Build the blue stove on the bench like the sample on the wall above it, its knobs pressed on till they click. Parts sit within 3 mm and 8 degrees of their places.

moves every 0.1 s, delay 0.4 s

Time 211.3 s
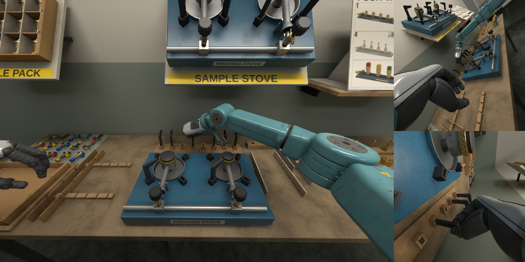C533 R499588377499577564400499499005t515534625i521554626m504554626e574550299 L408564298520597517429526435022t515472624i521435625m505435625e370549211 E500533

R500500500
R500495500
R500488500
R500482500501500500500
R500479497503499501500e506488499
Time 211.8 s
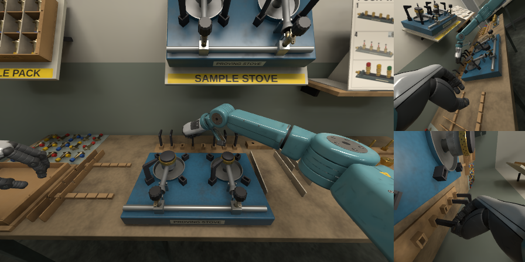C533 R499588377499577564400500499004t515537624i522555626m504556625e574550299 L408564298520597517429526435022t515472624i521435625m505435625e370549211 E500533

R501471486506495502500e520486497
R502463474509492504500e532487494
R501465463508489504500e536490491
R500471456506486502500e532492490
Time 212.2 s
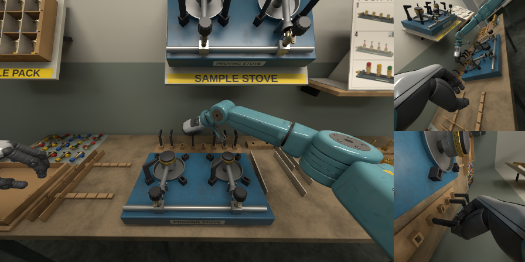C533 R499584377499576564400500499004t515536624i522555626m504555625e574548299 L408564298520597517429526435022t515472624i521435625m505435625e370549211 E500533

R498481451502483500500e526496491
R495488449498481499500e518499493
R493496449495480497500e510501496
R492500449493478495500e503503499
